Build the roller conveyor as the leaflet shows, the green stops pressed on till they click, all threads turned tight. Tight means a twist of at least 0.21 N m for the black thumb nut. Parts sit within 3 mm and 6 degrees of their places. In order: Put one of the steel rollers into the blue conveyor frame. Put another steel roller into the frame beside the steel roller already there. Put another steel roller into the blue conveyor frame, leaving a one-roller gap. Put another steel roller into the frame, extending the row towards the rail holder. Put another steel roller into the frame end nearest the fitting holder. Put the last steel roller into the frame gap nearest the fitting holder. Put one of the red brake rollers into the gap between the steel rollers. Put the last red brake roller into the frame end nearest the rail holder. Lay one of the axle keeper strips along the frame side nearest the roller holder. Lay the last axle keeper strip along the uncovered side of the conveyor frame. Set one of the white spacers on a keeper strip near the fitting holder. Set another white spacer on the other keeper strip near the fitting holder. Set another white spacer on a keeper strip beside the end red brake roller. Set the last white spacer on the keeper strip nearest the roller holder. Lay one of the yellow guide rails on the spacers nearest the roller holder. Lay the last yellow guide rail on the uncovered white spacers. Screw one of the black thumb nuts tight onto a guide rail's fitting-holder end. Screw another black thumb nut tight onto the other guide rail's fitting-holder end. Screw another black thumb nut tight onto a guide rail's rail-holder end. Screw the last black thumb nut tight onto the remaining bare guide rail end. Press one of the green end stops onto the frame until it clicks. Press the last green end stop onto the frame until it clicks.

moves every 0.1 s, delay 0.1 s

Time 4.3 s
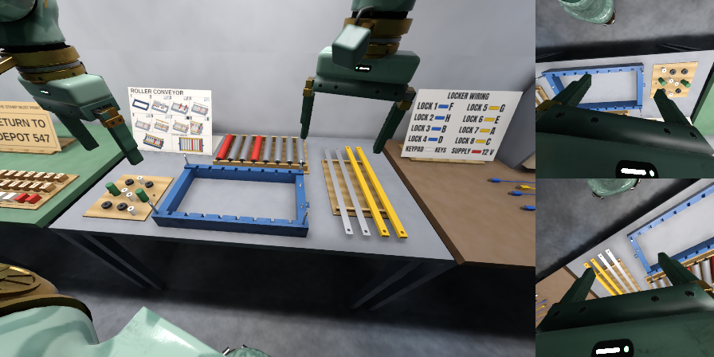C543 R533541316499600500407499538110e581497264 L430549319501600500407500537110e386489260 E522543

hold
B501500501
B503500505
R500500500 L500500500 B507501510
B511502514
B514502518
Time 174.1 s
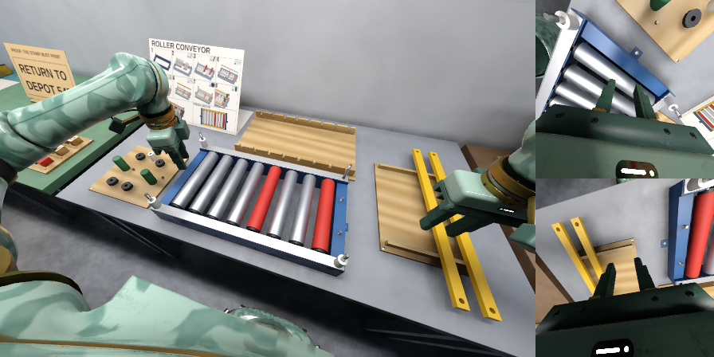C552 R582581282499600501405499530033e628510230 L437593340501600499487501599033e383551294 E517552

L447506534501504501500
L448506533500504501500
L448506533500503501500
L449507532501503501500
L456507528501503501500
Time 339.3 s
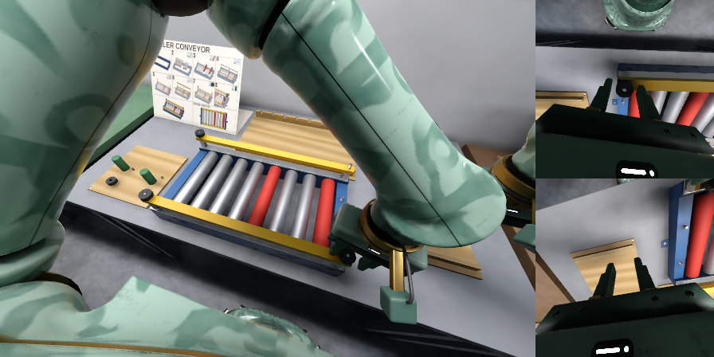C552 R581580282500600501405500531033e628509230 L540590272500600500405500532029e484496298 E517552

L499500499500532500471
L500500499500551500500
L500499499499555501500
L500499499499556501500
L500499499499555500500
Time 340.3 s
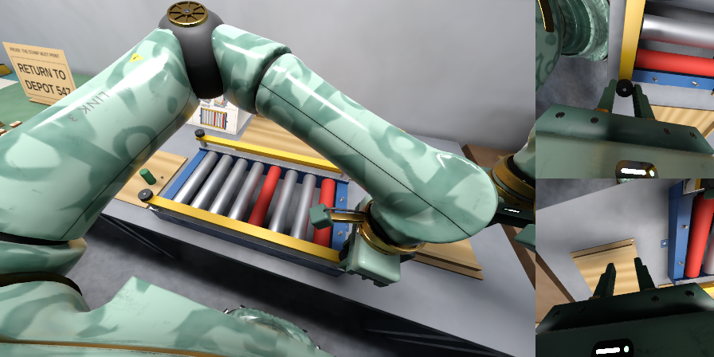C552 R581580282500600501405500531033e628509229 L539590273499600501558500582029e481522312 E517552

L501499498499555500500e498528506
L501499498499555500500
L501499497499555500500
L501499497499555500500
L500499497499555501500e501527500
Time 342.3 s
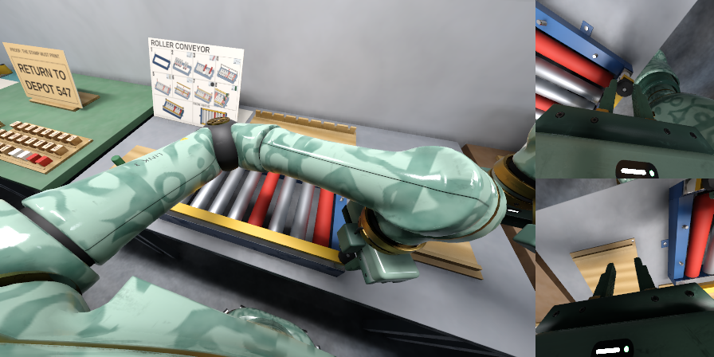C552 R581580282500600501405500531033e628509230 L539590273500600500502500400027e482554312 E517552

L499500500500515500500
L499500500500515501500e500497500
L499500500500515501500
L499500500500514500500
L499500500500509500500
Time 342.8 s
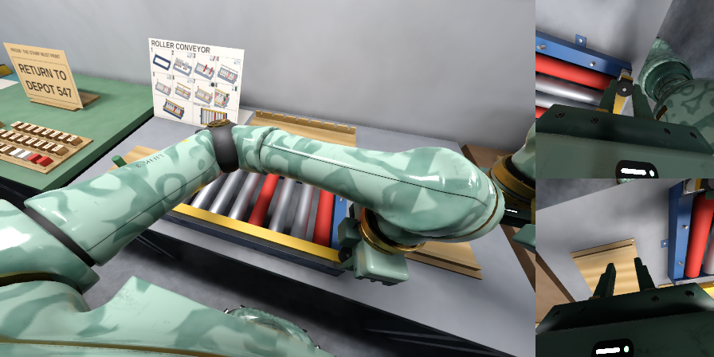C552 R581580282500600501405500531033e628509230 L539590273500600500475500403027e482555311 E517552

hold
hold
L499500500500507501500
L499500500500513501500e501499500
L499500500500516500500e500496502
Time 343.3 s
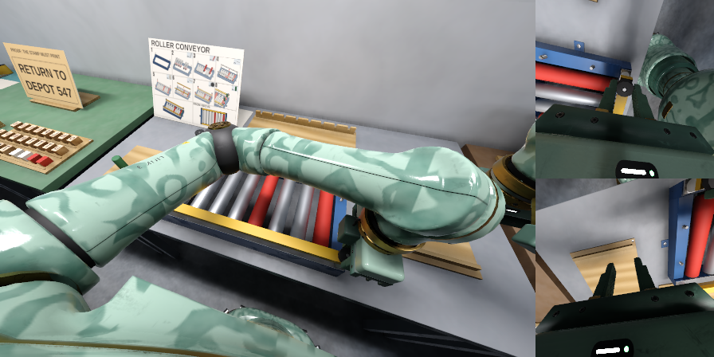C552 R581580282500600501405500531033e628509230 L540590273499600500464500407027e482555311 E517552

L499500500500515500500
L499500500500510500500
hold
hold
L499500500501501500516
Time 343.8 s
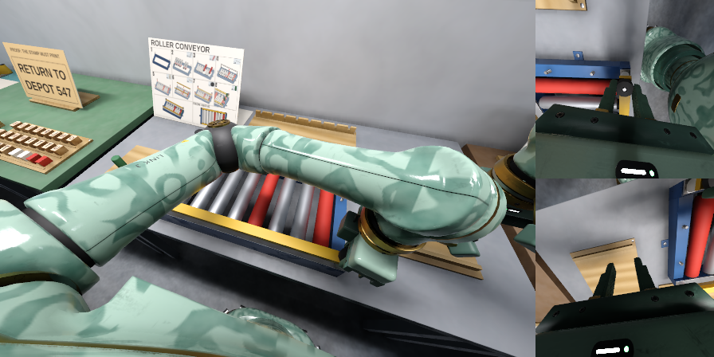C552 R581580282500600501405500531033e628509230 L539590273500600500452500412027e482555311 E517552

hold
hold
L500499500
L500499500500499500500
L500498499500494500500
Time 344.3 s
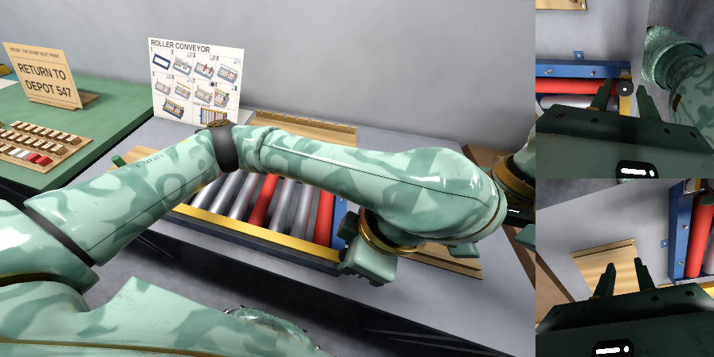C552 R581580282500600501405500531033e628509230 L539590273500600501452501412043e482555311 E517552

L500496499500488500500
L500493499500476500500
L499491500500465500500
L498490501500456499500e497475505
L493490503500452499500e492475507
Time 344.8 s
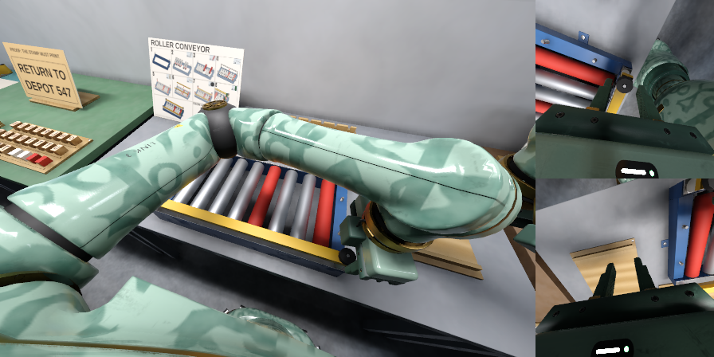C552 R581580282500600501405500531033e628509230 L539586273499600501503501400043e481545313 E517552

L474492513500458500500
L454494524500467500500
L443496529500470500500
L442497530500471500500e434491516
L444498529500472500500
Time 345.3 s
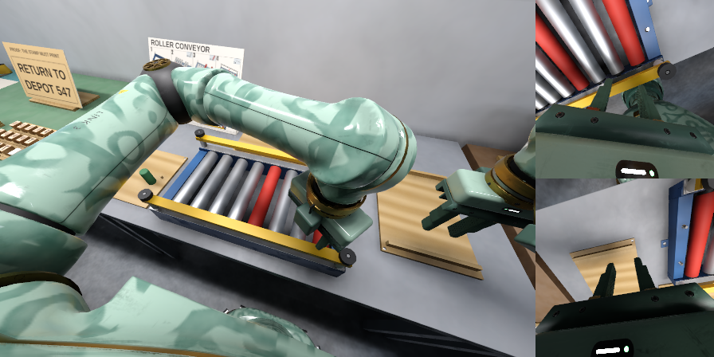C552 R581580282500600501405500531033e628509229 L519584283500600501560501420043e463535321 E517552

L443499529500472501500
L442498530500472501500
L442498529500472501500
L442498529500472501500
L443498528500472501500
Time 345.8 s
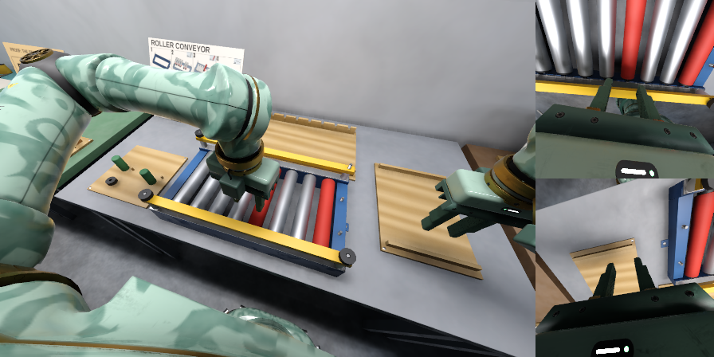C552 R581580282500600501405500531033e628509230 L486583302500600500595500468043e415532319 E517552

L441498527500472501500
L440498525500472501500
L439499521500471501500
L438499519500471501500
L436498516501472501500
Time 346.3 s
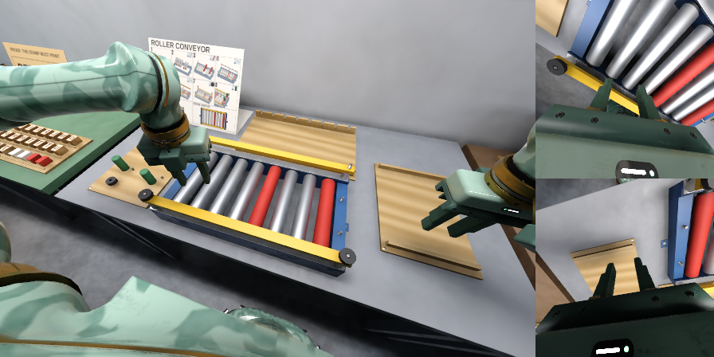C552 R581580282500600501405500531033e628509230 L454582315501600500598499522043e383533297 E517552

L436498514501472501500
L436499513500472501500
L436501514500471501500
L437506516500471501500
L439512519500472501500
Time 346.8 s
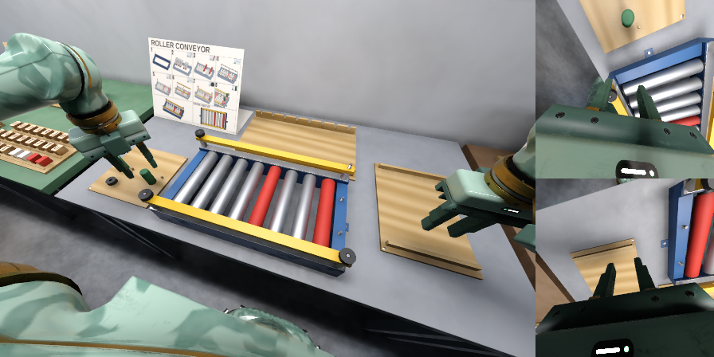C552 R581580282500600501405500531033e628509230 L420583323501600500572499570043e369536271 E517552

L440516521500472502500
L441517523500471502500
L442518523500472501500
L443518522501472501500
L449517520501475501500
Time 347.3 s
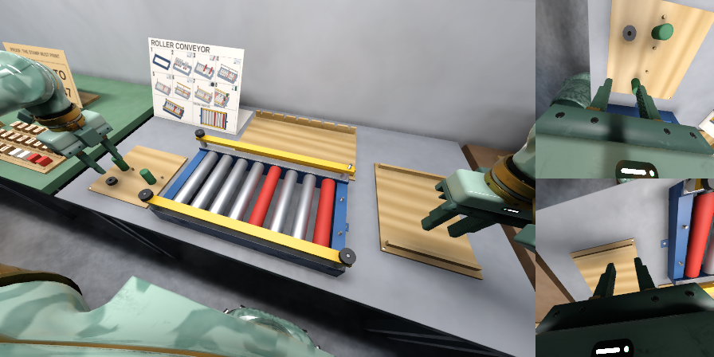C552 R581580282500600501405500531033e628509230 L392591334501600500531500595043e367537265 E517552

L459516516500480501500
L474515509500488501500
L488514504
hold
L499502500
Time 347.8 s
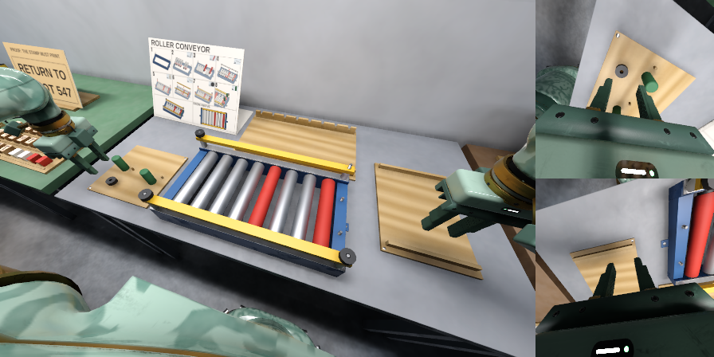C552 R581580282500600501405500531033e628509230 L377599340501600500506500600043e368537268 E517552

hold
L500500499
hold
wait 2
Re500500500 L498503496500499501500e499504497
L497509493500498501500
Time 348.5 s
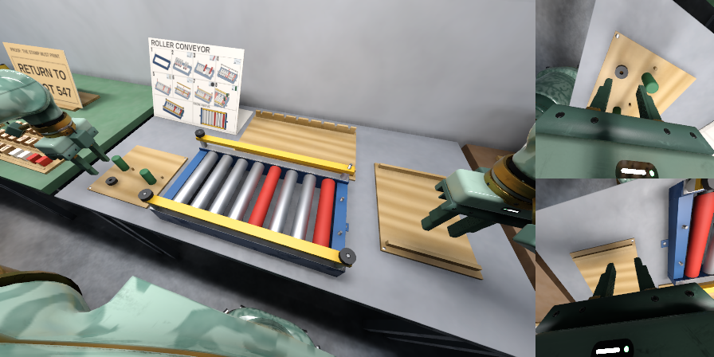C552 R581580282500600501405500531033e628509230 L376600339500600500505500600043e367538267 E517552

L498518495
L499526497
L500527499
L500524500
L500517499
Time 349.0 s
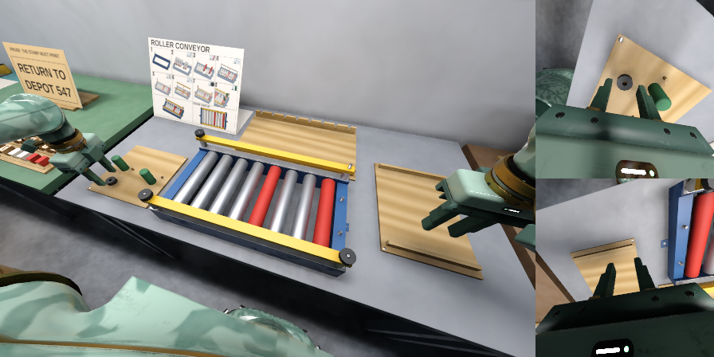C552 R581580282500600501405500531033e628509229 L376612338499600500504500600043e368538268 E517552

L499511499
L500505500
hold
hold
hold
L500499499500500500460
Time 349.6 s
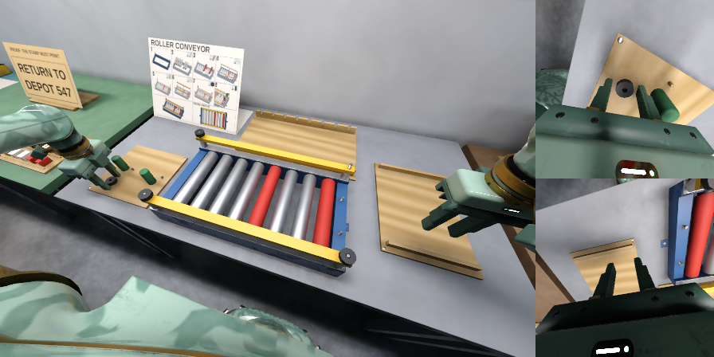C552 R581580282500600501405500531033e628509230 L375616338499600500504500600043e368539269 E517552

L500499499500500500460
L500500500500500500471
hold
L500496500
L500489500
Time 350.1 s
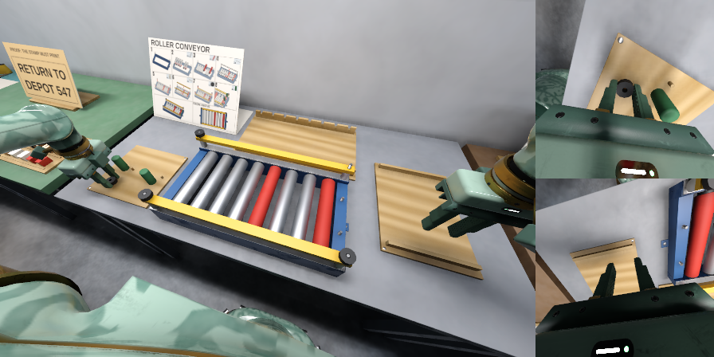C552 R581580282500600501405500531033e628509230 L375615338499600500504500600027e368538269 E517552

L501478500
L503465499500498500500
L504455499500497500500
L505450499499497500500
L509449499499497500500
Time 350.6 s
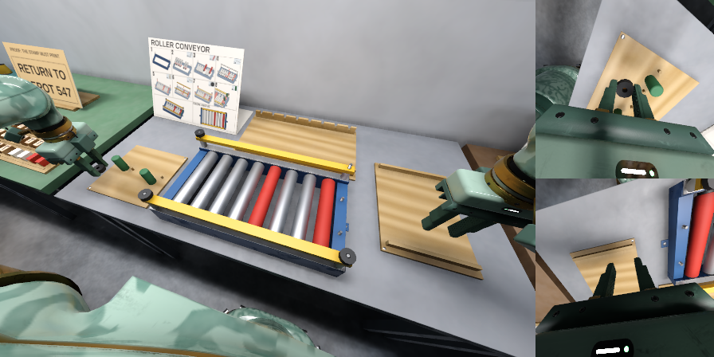C552 R581580282500600501405500531033e628509230 L377595338499600501501499600028e367537266 E517552

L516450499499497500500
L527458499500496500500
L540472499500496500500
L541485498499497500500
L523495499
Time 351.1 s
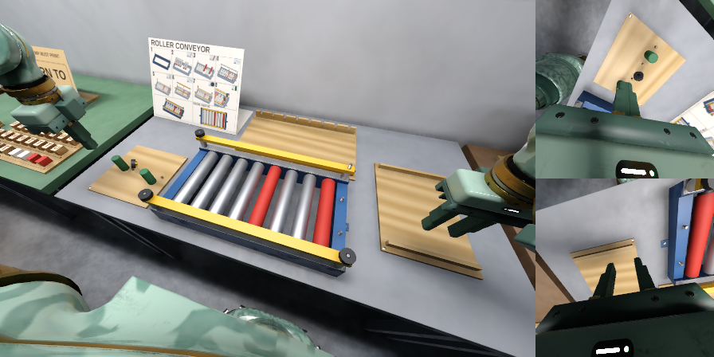C552 R581580282500600501405500531033e628509230 L391577337499600501495499600000e368535269 E517552

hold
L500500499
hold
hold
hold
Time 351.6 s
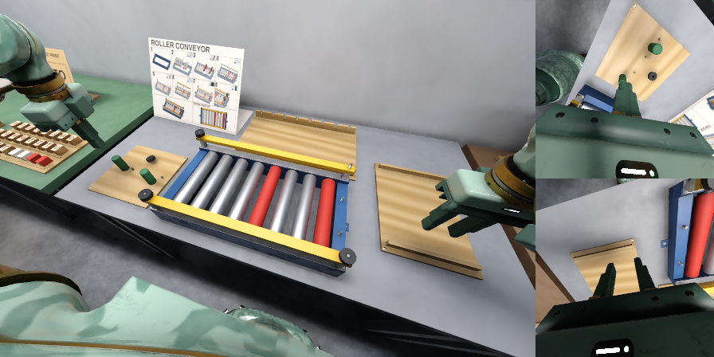C552 R581580282500600501405500531033e628509230 L395576337499600500494500600000e368535271 E517552

hold
hold
L501503504500498500540
L502508510500496500540
L503515519500493500540
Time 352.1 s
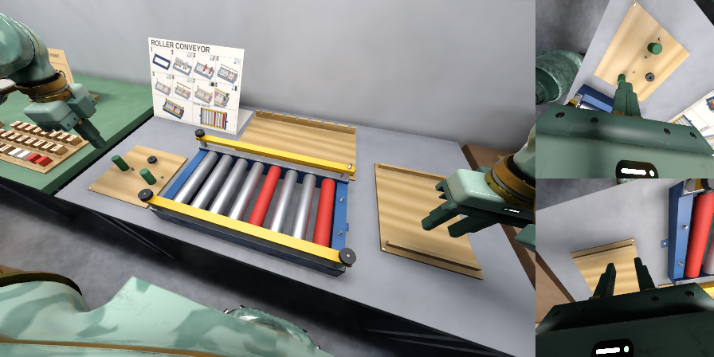C552 R581580282500600501405500531033e628509230 L395578339499600500491500600030e369536273 E517552

L504521528501489500513
L506528536501486500500
L507532540500485500500
L507531536501486500500
L505526526501489500500
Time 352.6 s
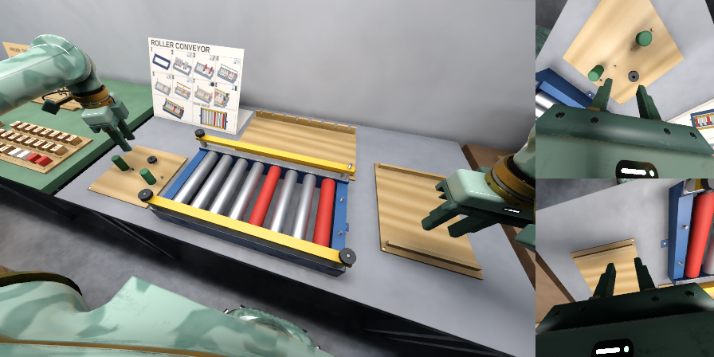C552 R581580282500600501405500531033e628509229 L398593357500600499467501595043e377539288 E517552

L502519514501493500500
L500513506
L500507502
hold
hold
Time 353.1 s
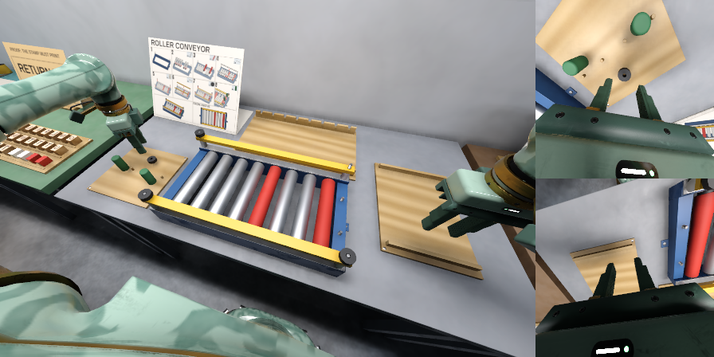C552 R581580282500600501405500531033e628509230 L399600362500600500462500592043e379541292 E517552

hold
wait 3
L500504499
L500510499
L500519499
L500525499
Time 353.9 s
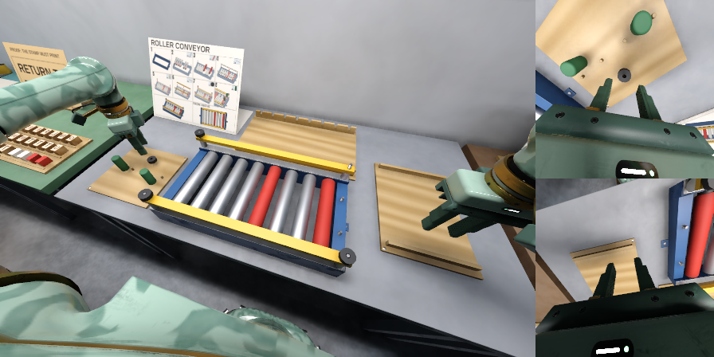C552 R581580282500600501405500531033e628509230 L399603361500600500462500592043e380542292 E517552

L500525499
L501521500501501500500
L501515499
L500510499
hold
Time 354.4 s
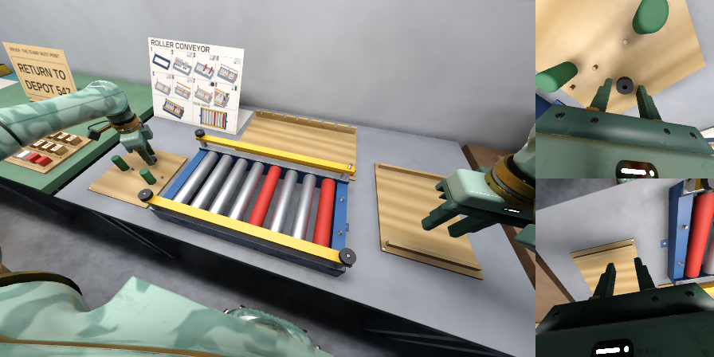C552 R581580282500600501405500531033e628509230 L399615361500600500463500593043e380545292 E517552

L500501500
hold
hold
L499500499500500500460
L499500499500500500460
L500499499500500500461
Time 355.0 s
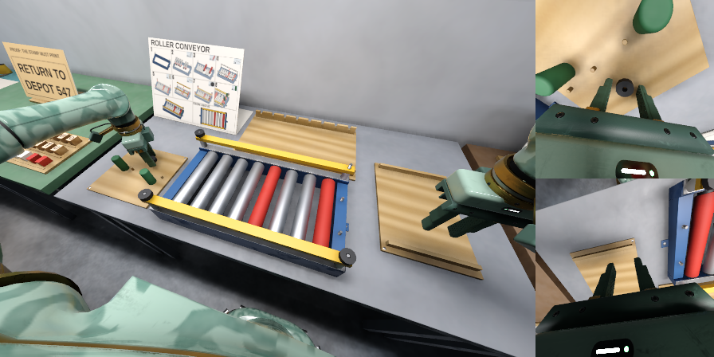C552 R581580282500600501405500531033e628509230 L399615361500600500463500593039e380545293 E517552

hold
L500498500
L500493500
L500486500
L501474499
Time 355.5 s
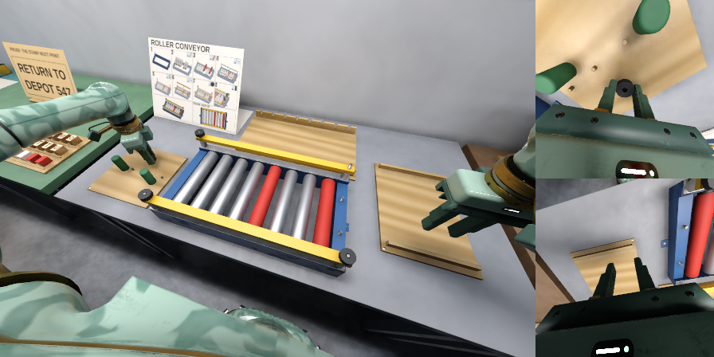C552 R581580282500600501405500531033e628509229 L399612361500600500462499593028e380545292 E517552

L504462499
L505454499
L506451499
L510451498e502485504
L517453496
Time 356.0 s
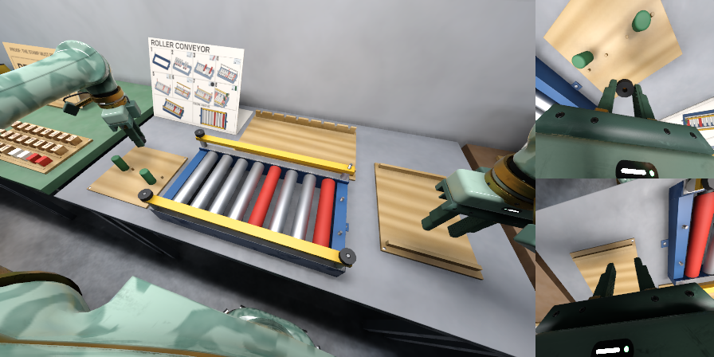C552 R581580282500600501405500531033e628509230 L401591361500600501462499593028e379540291 E517552

L529462494
L540474492
L547487492
L551495491
L552499490
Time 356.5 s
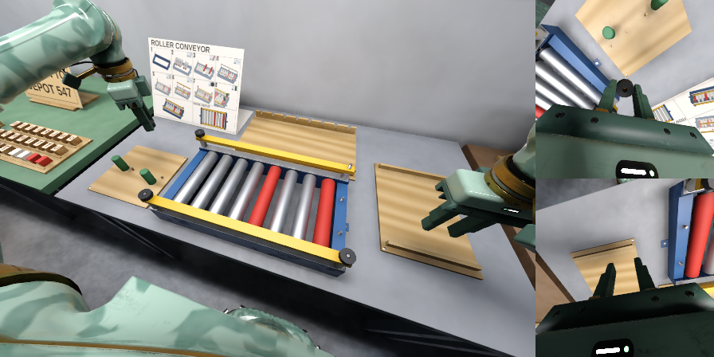C552 R581580282500600501405500531033e628509230 L421577357500600500462499593028e382535296 E517552

L551499490
L551499490
L550499490
L552500490
L552500490500499499500
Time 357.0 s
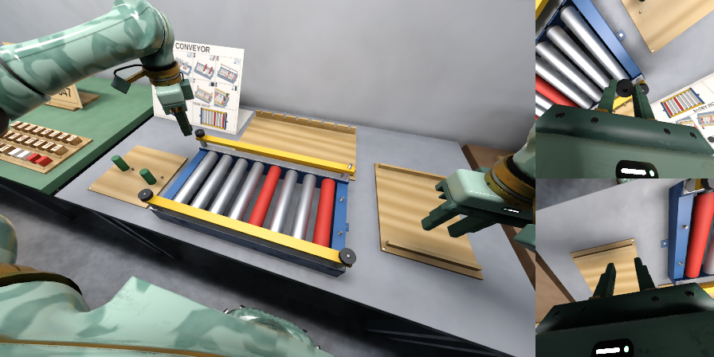C552 R581580282500600501405500531033e628509230 L449576352500600500462500593028e392533306 E517552

L550499490
L550499490
L551499490
L551499490
L550499490
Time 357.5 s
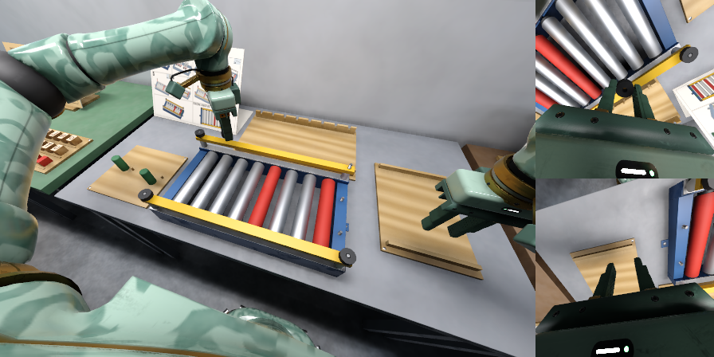C552 R581580282500600501405500531033e628509230 L480576346500600500462500592028e414530318 E517552

L551499490
L551499491
L550499491
L550499490
L550499490
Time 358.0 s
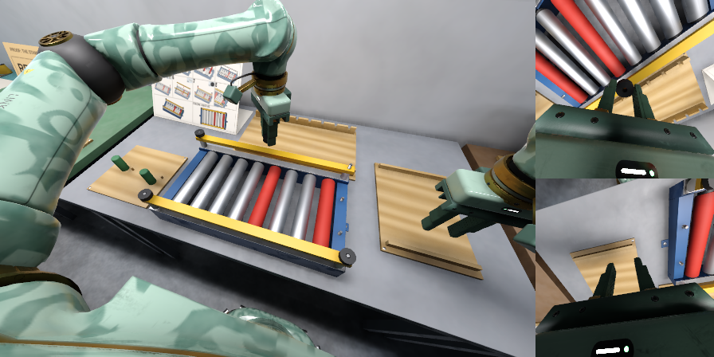C552 R581580282500600501405500531033e628509230 L508576341500600499462500592028e438527323 E517552

L551499491
L551499491
L551499491
L551499491
L551499490
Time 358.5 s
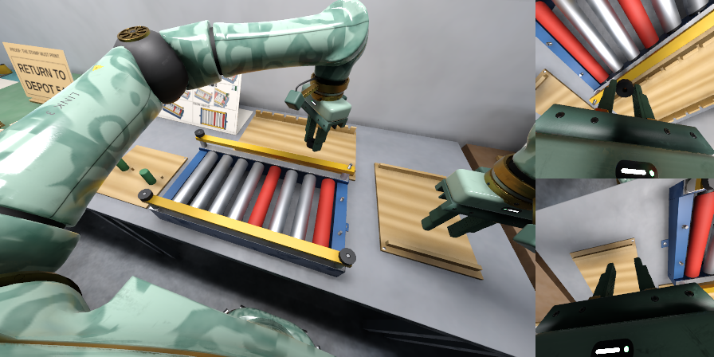C552 R581580282500600501405500531033e628509230 L533576336500600499462501592028e460526321 E517552

L550499491
L544500492
L536502494
L523505496
L510508498
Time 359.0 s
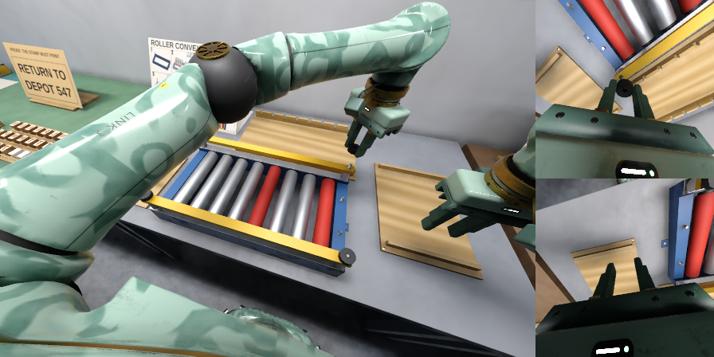C552 R581580282500600501405500531033e628509230 L557577331500600499462501592028e489528308 E517552

L502506501
hold
hold
hold
hold
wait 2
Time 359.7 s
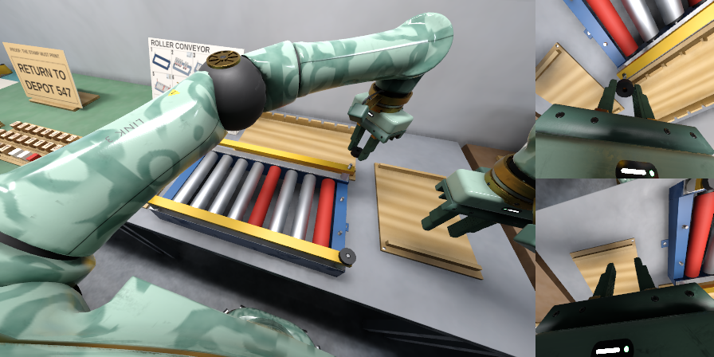C552 R581580282500600501405500531033e628509230 L558579331500600500462500592028e489529308 E517552

L499500499
L499503499
L500505499
L500505499
L500505499
L499505499
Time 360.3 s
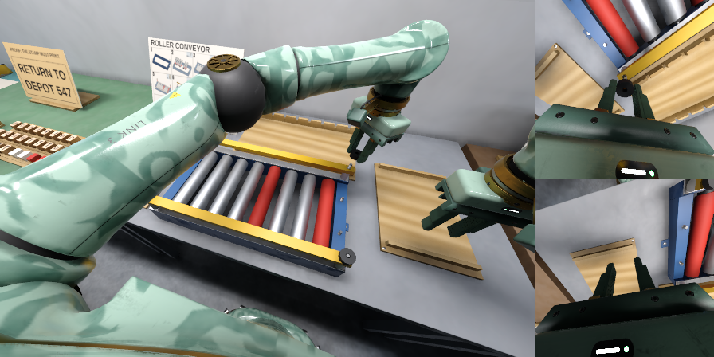C552 R581580282500600501405500531033e628509230 L558582331500600500462500592028e489531309 E517552

L499505499
L500505499
L500505499
L500505500
L500505500
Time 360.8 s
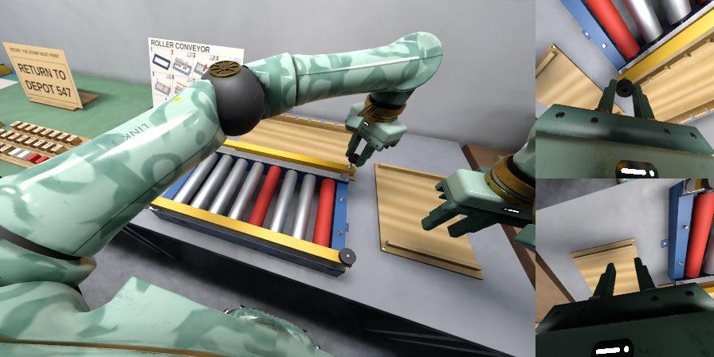C552 R581580282500600501405500531033e628509230 L558585331500600500462500592028e489532309 E517552

L500505499
L499505499
L499505500
L500505500
L500505499
